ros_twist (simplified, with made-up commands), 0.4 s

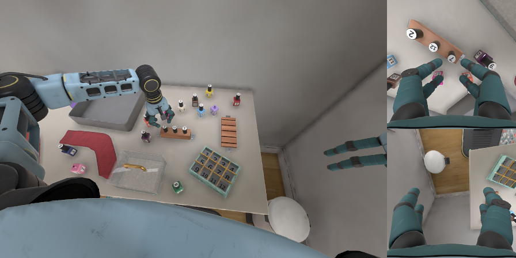R 319 -365 294, 0 0 -100, 0 100 0, 112, tips 19 -66 131, 19 66 131, -19 66 131, -19 -66 131. L 455 221 108, 0 0 -100, -64 77 0, 32, tips 19 24 131, 19 -24 131, -19 -24 131, -19 24 131. Base. Camera 120 -12 644, 51 14 -85, 23 -97 -2

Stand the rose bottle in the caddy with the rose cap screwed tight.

right_twist: {linear: {x: 0.000, y: -0.001, z: 0.000}, angular: {x: 0.00, y: 0.00, z: 0.00}}
right_gripper: {position: 0.112}
right_thumb: {thumb_x: 0.000, thumb_y: 0.000, thumb_z: 0.000}
right_index: {index_x: 0.000, index_y: 0.000, index_z: 0.000}
right_middle: {middle_x: 0.000, middle_y: 0.000, middle_z: 0.000}
right_ring: {ring_x: 0.000, ring_y: 0.000, ring_z: 0.000}
left_twist: {linear: {x: 0.001, y: 0.000, z: -0.016}, angular: {x: -0.01, y: 0.00, z: 0.01}}
left_gripper: {position: 0.032}
left_thumb: {thumb_x: 0.000, thumb_y: 0.000, thumb_z: 0.000}
left_index: {index_x: 0.000, index_y: 0.000, index_z: 0.000}
left_middle: {middle_x: 0.000, middle_y: 0.000, middle_z: 0.000}
left_ring: {ring_x: 0.000, ring_y: 0.000, ring_z: 0.000}
cmd_vel: {linear: {x: 0.000, y: 0.000}, angular: {z: 0.000}}
